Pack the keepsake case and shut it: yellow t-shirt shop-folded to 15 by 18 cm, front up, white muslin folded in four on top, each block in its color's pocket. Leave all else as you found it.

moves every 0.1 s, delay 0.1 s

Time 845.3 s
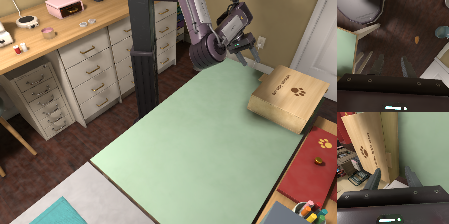C546 R590650470557578476439560552057e525600410 L592643580506600497541500591041e548555641

R487487501504501505500e448527531
R487488501504500505500e453523536
R489488501503500505500e459519539
R490490500503501504505e466514539
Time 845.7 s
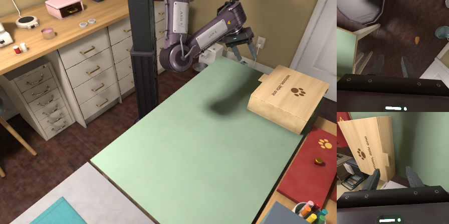C546 R585644471550584482435551556062e502612423 L592643580506600497541500591041e549555641

R491492499502501503500
R492493499502500503503
R494495499
R496497499501501501500
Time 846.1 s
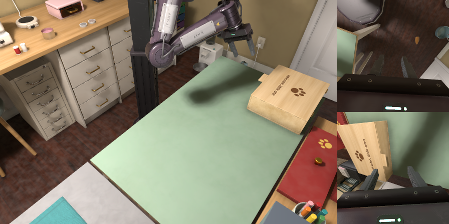C546 R581641471545588485432545558070e489617440 L592643580506600497541500591041e549555641

hold
hold
hold
hold
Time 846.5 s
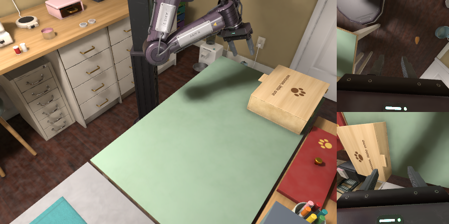C546 R580640471544589485432544559070e487617443 L592643580506600497541500591041e549555641

hold
R499500499
hold
hold
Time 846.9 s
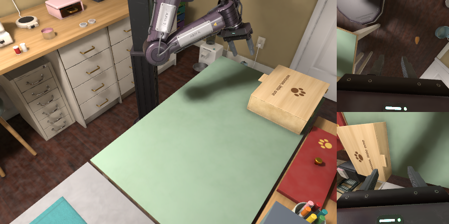C546 R580640471544589485432544559070e487617442 L592643580506600497541500591041e549555641

hold
hold
hold
hold
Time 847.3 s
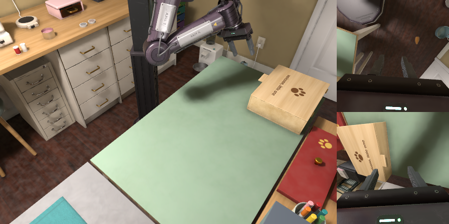C546 R580640471544589485432544559070e487617442 L592643580506600497541500591041e549555641

done
